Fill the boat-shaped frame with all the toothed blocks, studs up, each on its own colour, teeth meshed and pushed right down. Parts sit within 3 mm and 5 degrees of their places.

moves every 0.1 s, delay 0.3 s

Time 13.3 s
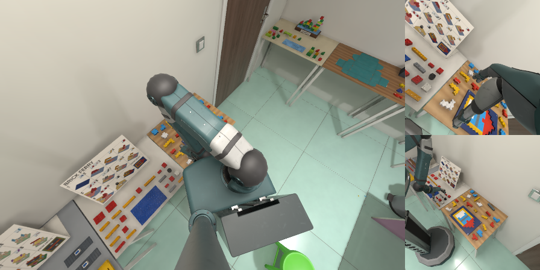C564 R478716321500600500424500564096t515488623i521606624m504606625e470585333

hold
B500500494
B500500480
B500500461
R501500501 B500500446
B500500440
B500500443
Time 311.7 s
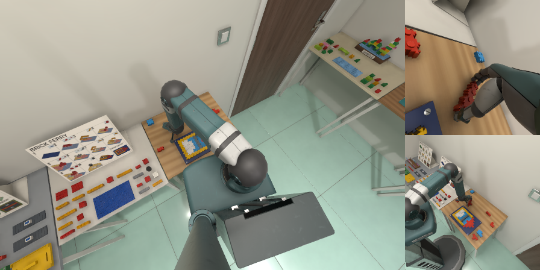C564 R443740377511598518415500552082t518497624i521596625m503593625e475601343

R501493500
R503486499
R513480497500501500500
R525479494500503500500
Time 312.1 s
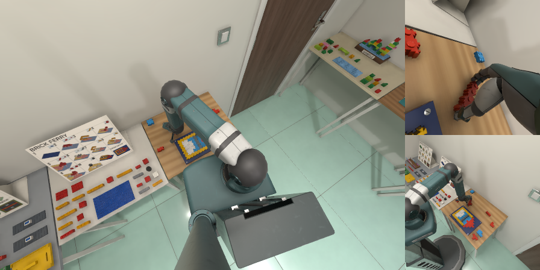C564 R443739377511598518415500552082t518497624i522596626m504594625e475600343

R540482491500505500500
R551486490500507499500
R555491489500508499500
R554496489500508499500
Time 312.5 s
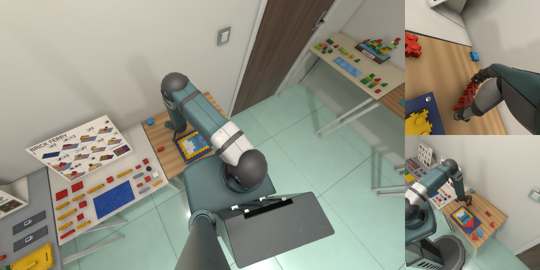C564 R453731374512598518417499556082t518497624i522596626m504594625e479591344

R552499489500509499500
R553500490500509499500
R556502490500511499500
R557503489500512499500
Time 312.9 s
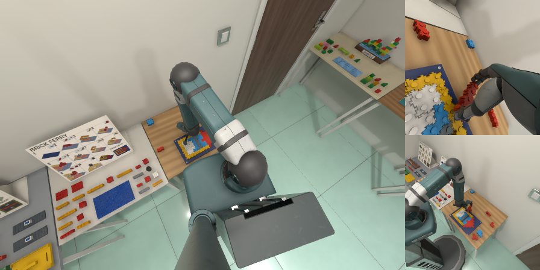C564 R475728369514598517424500565082t518497624i522596626m504594625e488588350

R555505489500512499500
R551507490500512499500
R540506493500510499500
R527504495500507499500
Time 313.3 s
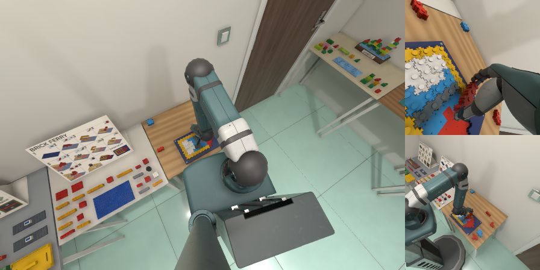C564 R497729364518597514436501577082t518497624i522596626m504594625e500592357

R514502498
R506501499
hold
hold
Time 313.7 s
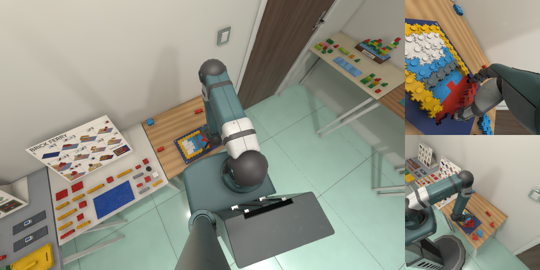C564 R509731361520597512445501583082t518497624i522596626m504594625e509595361

hold
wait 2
R500508501500501500500
R500515501
R500512500
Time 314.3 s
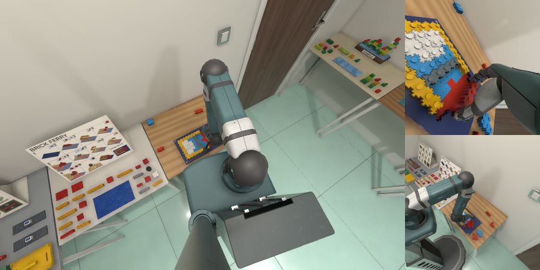C564 R510731361520597512445501583082t518497624i522596626m504594625e510596361

R500505500
R500502500501500500500
hold
R499501500
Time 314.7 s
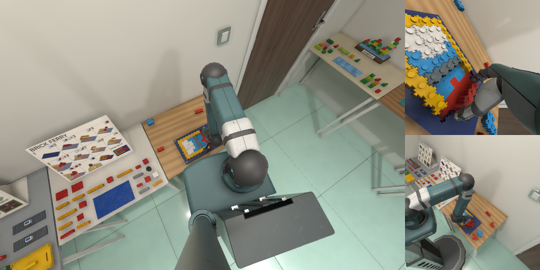C564 R510736361520597512445501584082t518497624i522596626m504594625e510600362

hold
hold
R501500499
R501501500
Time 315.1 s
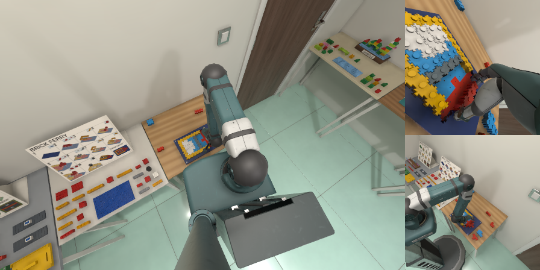C564 R510736362520597512445501584082t518497624i522596626m504594625e510601362

R501501500
R500503500
R500504500
R500504500
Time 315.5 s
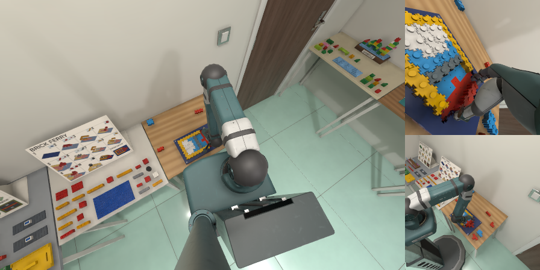C564 R510736362520597512445501584082t518498625i522596626m504594625e510601362

R500504500
hold
hold
hold
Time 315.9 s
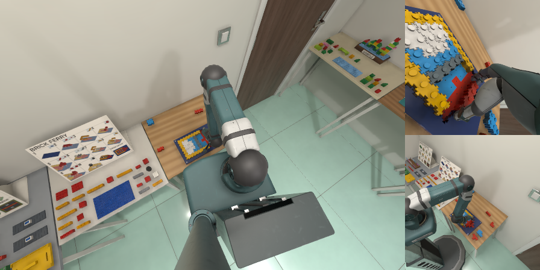C564 R510737362520597513445501584082t518498625i522596626m504594625e510602362

Rt498500500i500499500m500495500
Rt499500500i499500500m500499500
Rt500498500i500502500m500502500
Rt500497500i500504500m500504500
Rt499495500i500506500m500507500
Rt498496500m500507500
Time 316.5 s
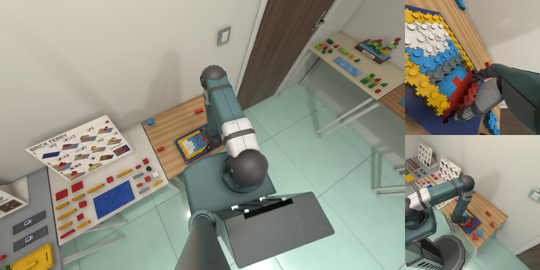C564 R510738362520597512445501584085t518496624i522597625m504595625e510603362

Rt498499500i499501500m500504500
Rm500501500
R500493500
R500479500t499500500
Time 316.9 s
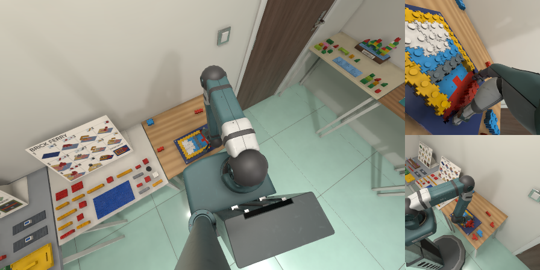C564 R510738362520597512445501584096t516491624i522603625m504603625e510603362

R505475495499500499500
R514482486497499496500
R521492480496499495500
R523496478496499494500
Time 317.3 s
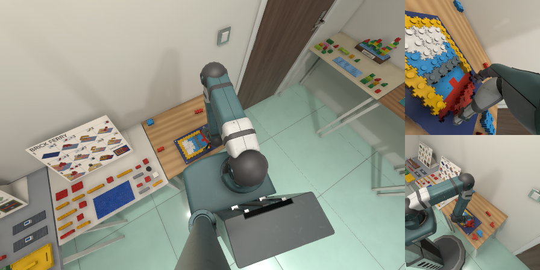C564 R510732361521597512445501584095t515492624i521602625m504602625e511596362

R524498477496500494500
R524499477495500495500
R519503483496500496500
R510507492
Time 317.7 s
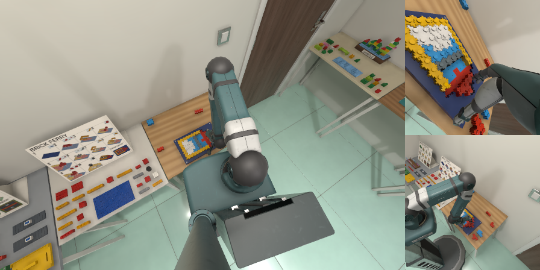C564 R520729352528596507445510583095t515491624i521602625m504602625e517594363

R503510498
R501510500
R501511500
R500512500
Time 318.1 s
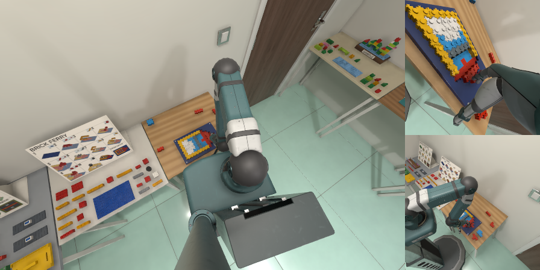C564 R525731347532595504445515582095t515491624i521602625m504602625e521598364

R500510500499500500500
Ri503500500
Ri504500500
R504507502i506501500
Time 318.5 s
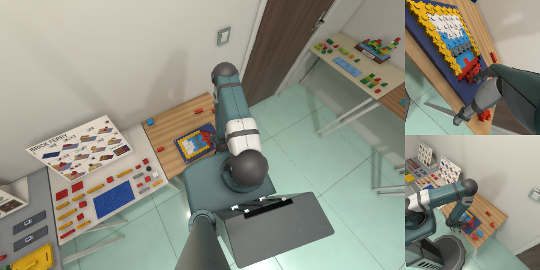C564 R524734347531595505446513583095t515491624i517601625m504602625e520602365

Ri507501500
R504502501t500512500i505489500m500488500
R504493501i505488500
R502489506497500499500t500511500m500488500
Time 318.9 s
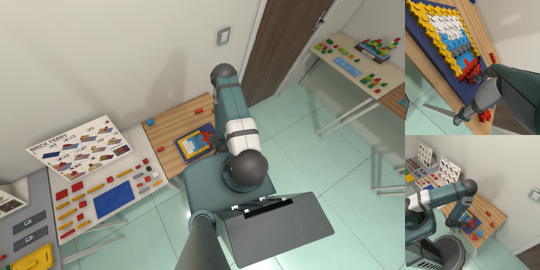C564 R523734347530595506446512583095t515492624i517601625m504602625e519602365

R497492514499500500500t500509499i501488500m500488500
R490497526500500501500t500512500i500487500m500488500
R483500539501500503500t500512500i500487500m500488500
R479500547501501504500t500512500i500488500m500488500
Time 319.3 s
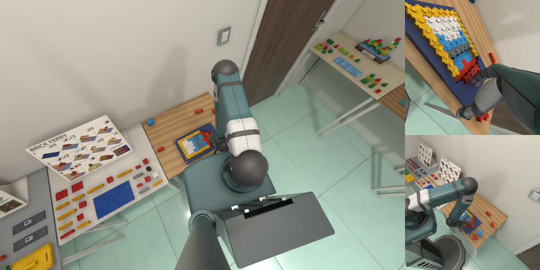C564 R523731349531595504446514583067t515505625i522588625m504588625e520596364

R476500551501502504500t500510500i500495500m500495500
R476500551502502504500t500503500i500495500m500495500
R476500550502502504500t500502500m500497500
R477501548502503505500i500499500m500499500
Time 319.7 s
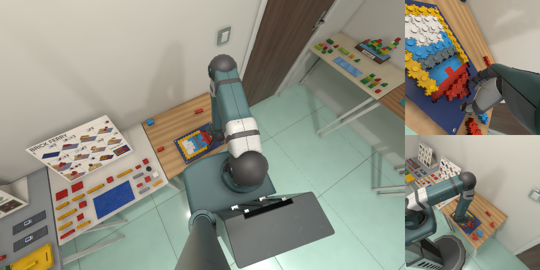C564 R515731368526596505447510584039t515519624i521573625m504574625e516590362

R477501548502503505500t500507498i499496499m500498499
R476501549502503505500t500503500i500498500m500499500
R476500551502503505500t501509498i500494499m500496499
R476500551502504505500t500501500i500499500m500499500
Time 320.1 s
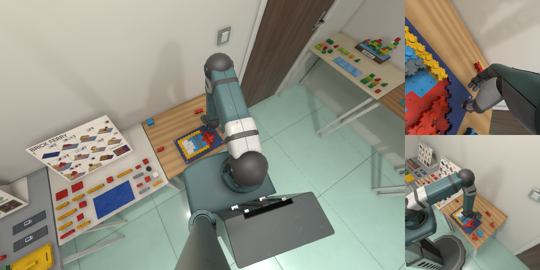C564 R505732389520598506449505586034t515522624i521570625m504572625e513590361

R477500550502504505500t500498500i500502500
R480500542502503504500t499496501i500504501
R484500532502502503500m500501501
R490500519501501502500
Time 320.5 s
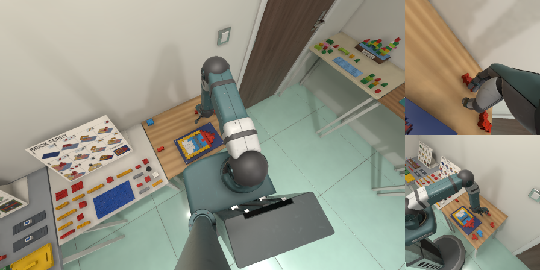C564 R495732410514599507454500589027t516526623i521567625m504569625e510594361

hold
hold
hold
R500500500
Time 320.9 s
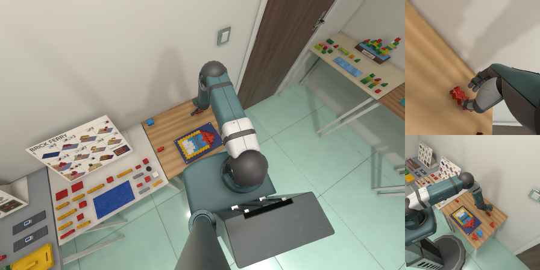C564 R491732420511599508456498590031t515524624i521570626m504570626e509597362

hold
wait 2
R500508500
R500516500
R500519500
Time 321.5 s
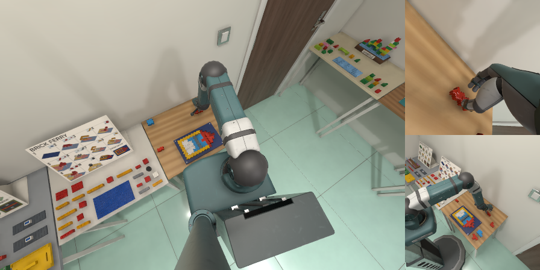C564 R491732420511599509456497590032t515524624i521570626m504570626e509598362

R500516500
R500509499
hold
R500500500
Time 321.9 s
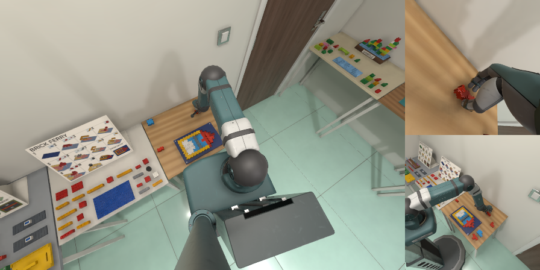C564 R491739420511599508456497590031t515524624i521570626m504570626e509604362

hold
Rt500505500i500494500m500495500
hold
Rt500502500i500498500m500498500
Rt500504499i500497499m500498499
R500500500500502501500t500501500i500499500m500499500
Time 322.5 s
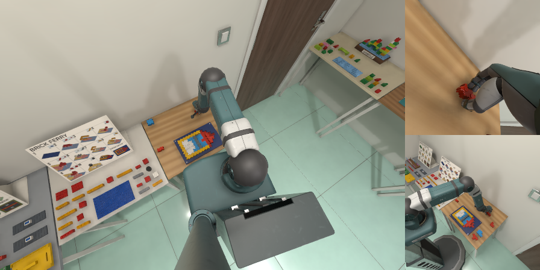C564 R491740420511599509456497590027t515526624i521568626m504568626e509605362

R502500501498510507500t500502499i500497499m500498499
R503500501496520515500i500497500
R504500501494530522500t500502500m500498500
R505500501493535526500m500499500
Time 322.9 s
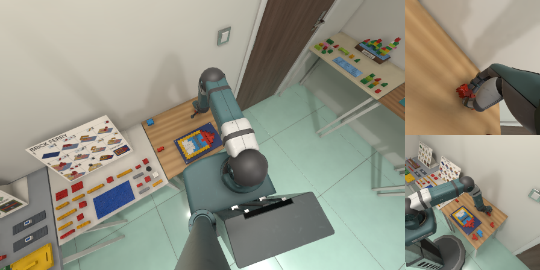C564 R491740420510599508458497591021t515529624i521565625m504565625e510605362

R505501500495536527500
R506502499498534528500t501503500m500499500
R506503497503532529500i500498499
R505503496509529530500t500501499
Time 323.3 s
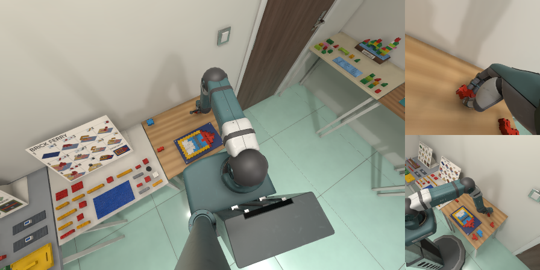C564 R491740420479598502502499600020t515529624i521563626m504564625e512606363

R504503496514522528500t500501500
R503502496515516524500t500501500i500499500
R502502497511508514500t500501500
R501501499505503505500
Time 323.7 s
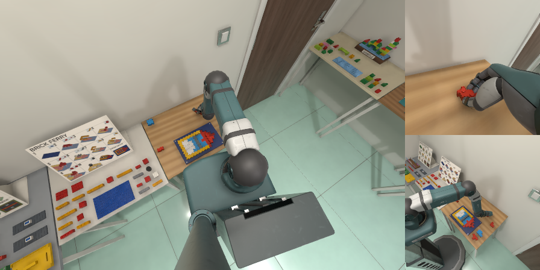C564 R492740420445580525544502590019t515529624i522563625m504563625e514614363

hold
R500500500500500500500
R500500500t500501500
Ri500499500
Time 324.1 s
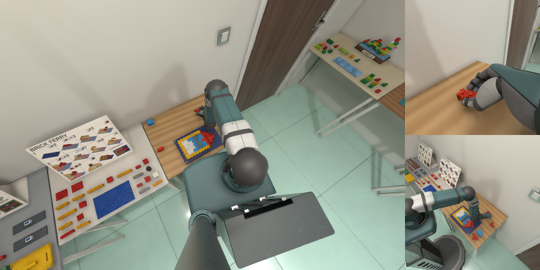C564 R492740419436566540553500585021t515528624i522564626m504563625e514620363

Rt500499500i500501500m500501500
Rt500497500i500504500m500504500
Rt500495500i500506500m500506500
Rt500494500i500508500m500508500
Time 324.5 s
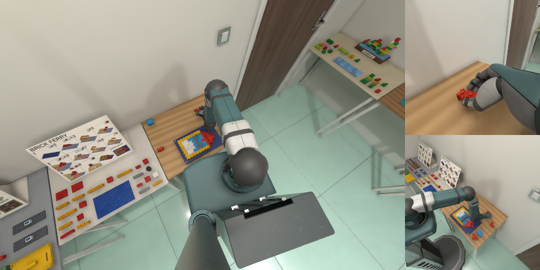C564 R492740419436566540553500585021t515527625i522564626m504563625e514620363

Rt500497500i500505500m500505500
Rm500503500
hold
hold
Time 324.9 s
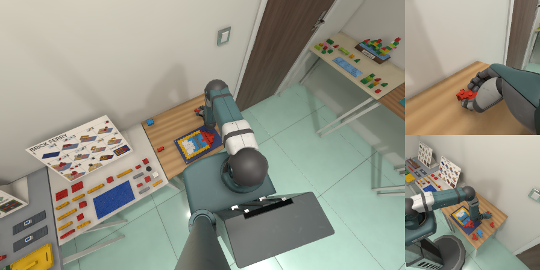C564 R492740419436566540553500585033t515522625i522571626m504570625e514620363

R500499500i499500500
R500493500
R500486500
R500482500
R500483500
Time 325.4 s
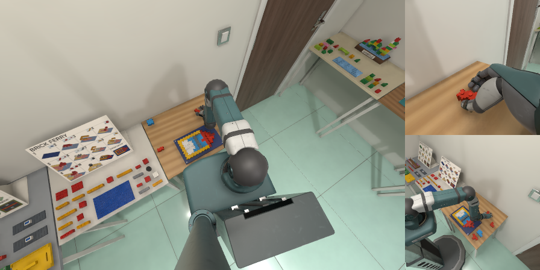C564 R492739419436566540553500585035t515522625i521572626m504572625e514619363

R500490500
hold
hold
hold
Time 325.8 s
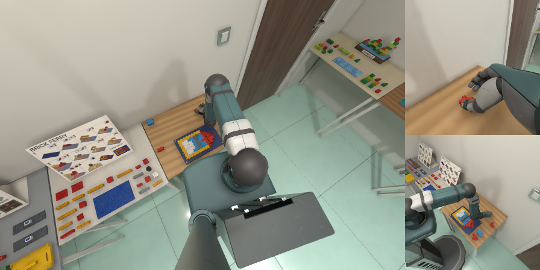C564 R492732419436566540553500585035t515522625i521572626m504572625e514613364

R498498501495494490500t500489500i500511500m500511500
R497497503489487479500t500480500i500520500m500520500
R495496504486478470500
R495497503486470465500m500511500
R495497502490465465500
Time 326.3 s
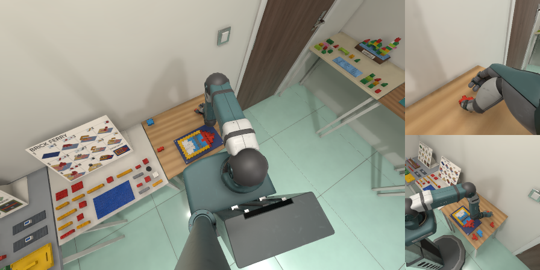C564 R492732420441573534548499587045t515517625i521577626m504577625e514607363

R495498501495463468500
R495499500499462471500
R495500498503461473500
R495500496506461475500
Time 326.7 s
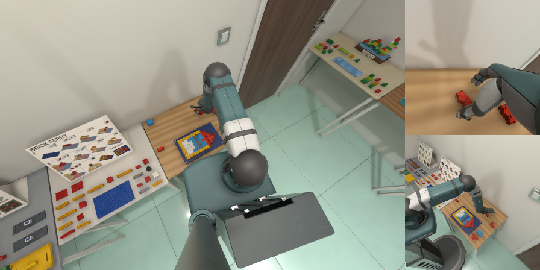C564 R491732419476597501506501600075t515502625i521592626m504592625e512598362

R496501495510462476500
R497502494515462477500
R497503493518464477500
R498502494518471481500
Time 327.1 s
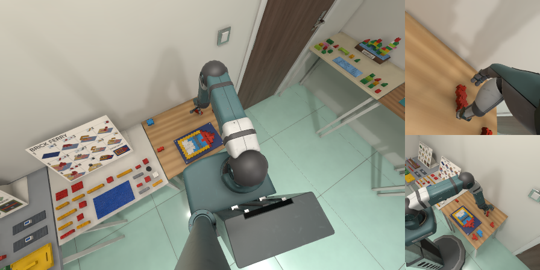C564 R491732419515599504453503588075t515502625i521592626m504592625e509597361

R500502496515480486500
R500502498508489492500
R500501499503496497500
R500500500
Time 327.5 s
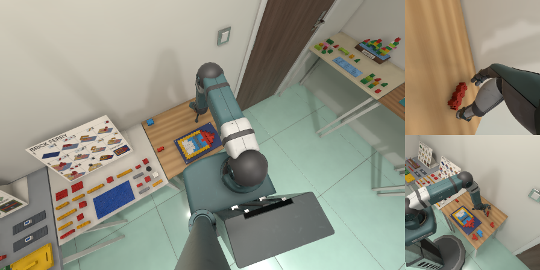C564 R491733418533586539419505558075t515502625i521592626m504592625e506600361

hold
hold
hold
hold
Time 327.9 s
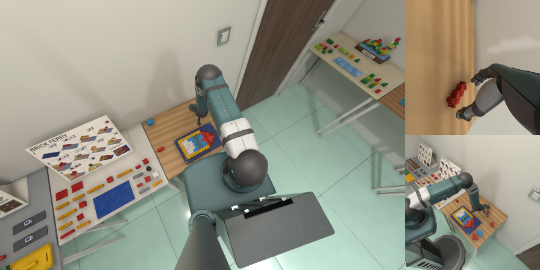C564 R491733418535582546415506553075t515502625i521592626m504592625e506600361

hold
R500507498504497498500
R499515496507494496500
R499519497505495497500
R499517499
R500510500
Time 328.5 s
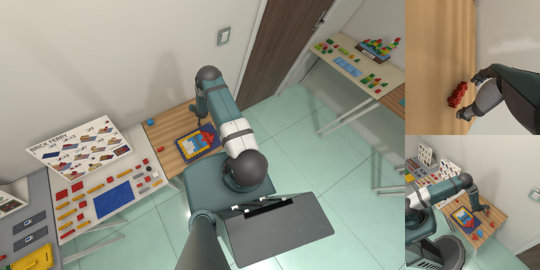C564 R491736417535579551413506550075t515502625i521592626m504592625e505604361

R500503500501500500500
hold
hold
R500500500t500504500i500496500m500495500
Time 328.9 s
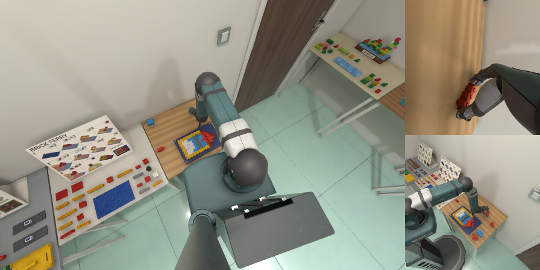C564 R490740417535577553413506548075t515502625i521592626m504592625e505609361

hold
hold
Ri500499500m500499500
Rt500503500i500498500m500499500
Rt500501500i501500500
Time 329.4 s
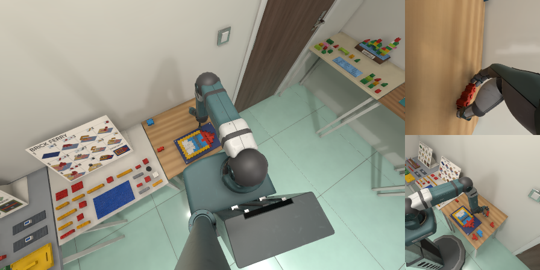C564 R490740417535577553413506548068t515505625i521588626m504588625e505609361

R500500500498501501500t500503500i500498500m500498500
R500499502492509506500
R501498504485517513500t500503500
R501497505483525518500t501503500i500497500m500498500
R502496505483529520500
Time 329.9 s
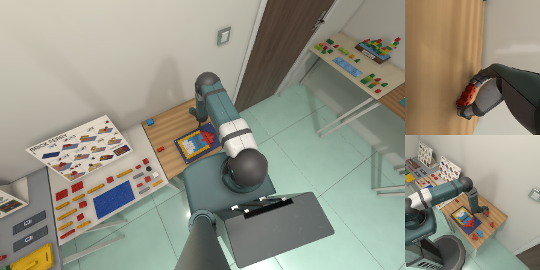C564 R490740417534581548415505552065t515506625i521588626m504586625e505608361

R502497504486528519500t501503500i500497500
R502498504490524516500
R501499502495514510500t500502500i500499500
Rt500501500
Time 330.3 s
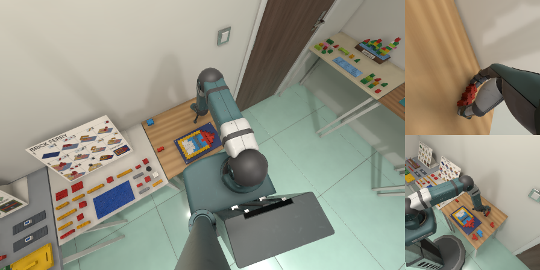C564 R491740418522596516440501580063t515507624i521586626m504585625e508604362

R500499500500501501500
hold
Rt500501500
hold
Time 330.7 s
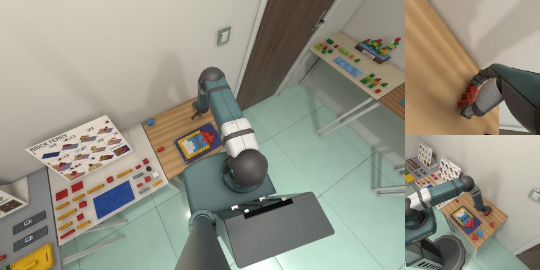C564 R491740418515598509451500587063t515507624i521586626m504585625e509604362

Rt500501500m500499500
Rt500499500i500501500m500501500
Rt500497500i500503500m500503500
hold
Rm500503500
hold
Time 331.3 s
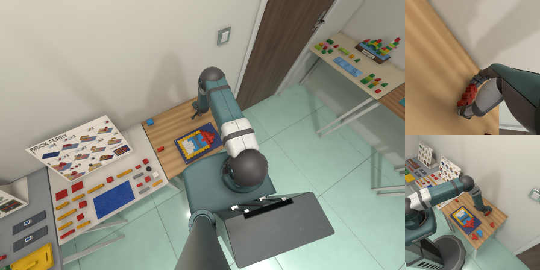C564 R491740418515598509451500587064t515506624i521586626m504586625e509604362

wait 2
Rt501505500i500494500m500492500
hold
Rm500492500
Rt500504500i500497500m501492499
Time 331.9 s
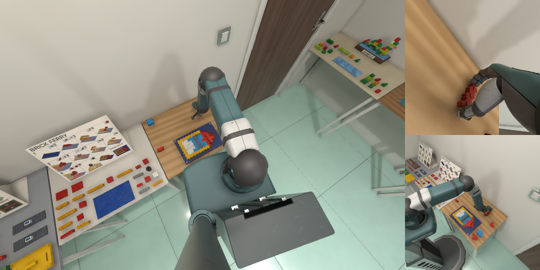C564 R491740418515598509451500587068t515505624i521588626m504588626e509604362

Rt500507500i500497500m501491499
Rt501510500i500496499m501490498
Rt501513500
Rt501515499m501490498
Rt500517499i499498500
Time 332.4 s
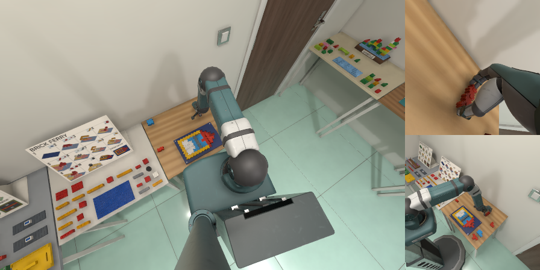C564 R491740418515598509451500587061t516506624i521582625m504581626e509604362

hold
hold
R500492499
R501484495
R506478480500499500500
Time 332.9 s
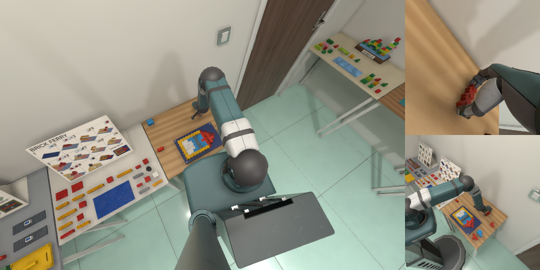C564 R491740418515598509451500587060t517507624i521583625m504581626e509604362

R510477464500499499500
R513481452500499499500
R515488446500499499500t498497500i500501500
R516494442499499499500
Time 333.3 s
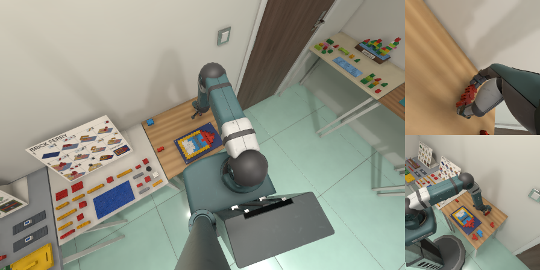C564 R492733412515598509450499587060t517507624i521583625m504582626e509594361

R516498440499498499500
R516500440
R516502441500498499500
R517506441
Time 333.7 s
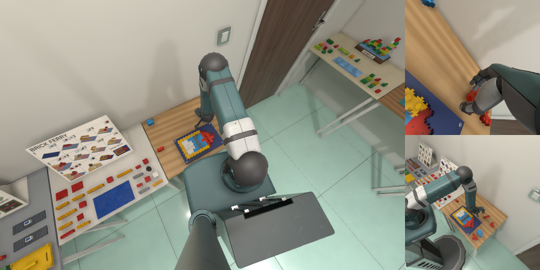C564 R498728389516598510449500586050t515512624i521582625m505571624e509587359

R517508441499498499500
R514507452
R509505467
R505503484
